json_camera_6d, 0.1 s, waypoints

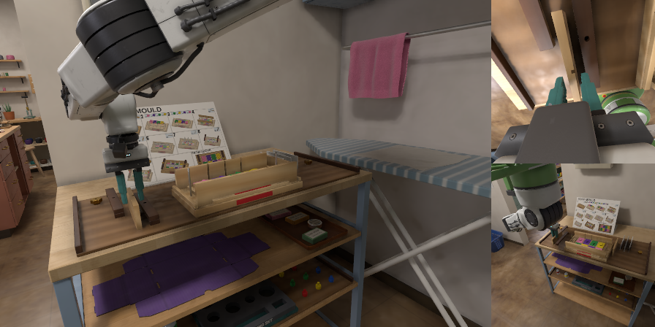R -277 80 697, 5 96 26, 88 -17 45, 27. Base. Camera 1162, -5 -96 -26
{"arm": {"position": [-0.277, 0.080, 0.697], "rotation": [-0.474, -0.203, 0.857, 0.879, -0.167, 0.446], "gripper": 0.027}, "base": [0.000, 0.000, 0.000]}

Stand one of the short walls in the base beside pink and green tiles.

{"arm": {"position": [-0.275, 0.096, 0.701], "rotation": [-0.474, -0.204, 0.857, 0.879, -0.166, 0.447], "gripper": 0.000}, "base": [0.000, 0.000, 0.000]}
